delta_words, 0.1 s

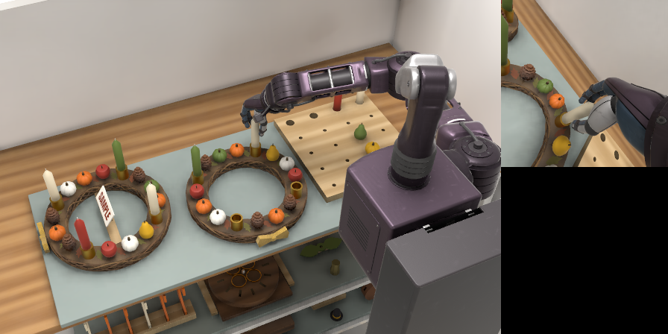R 0 1079 1175, 0 100 0, -62 0 78, 31, tips 12 18 104, 20 61 105, 5 62 105, -8 33 52, -18 33 47. Base. Camera 2074, -1 72 69, 100 1 0

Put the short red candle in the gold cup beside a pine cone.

R right 1 up 21 away 1 tipaway 0 open 1t500500500i500500500m500500500r500500502l501500501 B500500500
